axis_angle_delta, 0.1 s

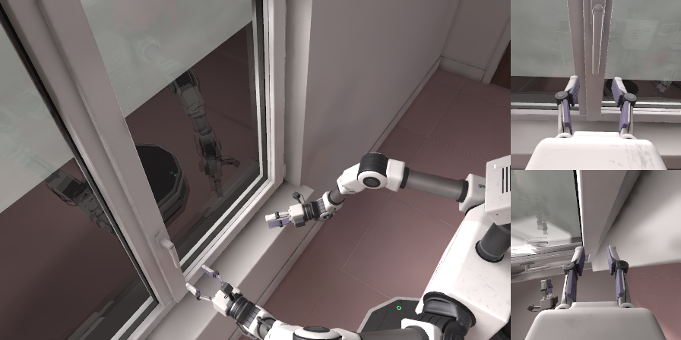R 721 43 720, 71 67 -21, -15 -15 -98, 38. L 687 457 969, 100 0 1, 0 -100 0, 56. Camera 189 777 2109, 41 -50 -76, -81 -59 -4

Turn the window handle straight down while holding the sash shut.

right position: 0.0 0.0 0.0; rotation: 0.27 -0.06 -0.96 0.1
left position: -0.2 0.0 0.0
